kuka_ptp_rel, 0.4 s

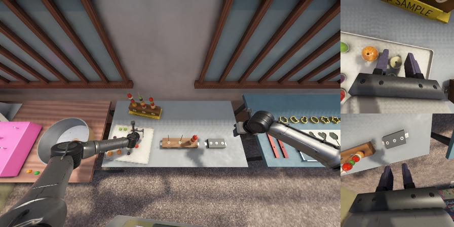R joints 69 66 -94 111 73 -71 48, 436 -355 318, 0 0 -100, 0 -100 0, 24. L joints 38 40 -98 77 -10 -38 -76, 468 281 45, 63 1 -78, 1 -100 0, 40. Torso joints 553. Base. Head 6 64. Camera 221 6 941, 43 4 -90, 10 -99 0

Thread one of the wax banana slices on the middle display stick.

L: PTP_REL {A1 -1.28, A2 -1.89, A3 0.53, A4 -3.96, A5 -1.74, A6 1.82, A7 1.37}
